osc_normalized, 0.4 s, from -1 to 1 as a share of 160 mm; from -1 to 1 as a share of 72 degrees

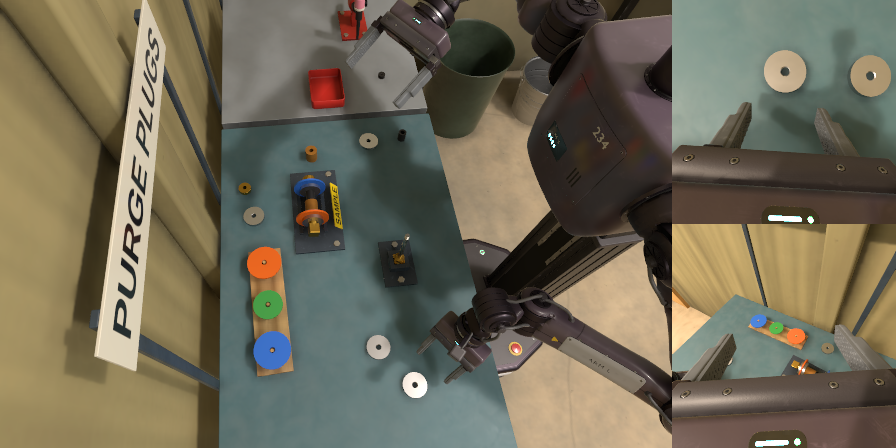R 450 -154 1271, 74 45 -50, 51 -86 -1, 110. L 362 260 841, 41 26 -88, 53 -85 -1, 70. Base. Camera 615 379 1819, -9 -44 -89, -99 16 1

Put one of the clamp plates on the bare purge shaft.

[0.003, 0.000, -0.001, 0.000, 0.000, 0.000, -1.00, 0.040, 0.014, 0.142, 0.000, -0.005, -0.041, -0.27, 0.000, 0.000, 0.000]
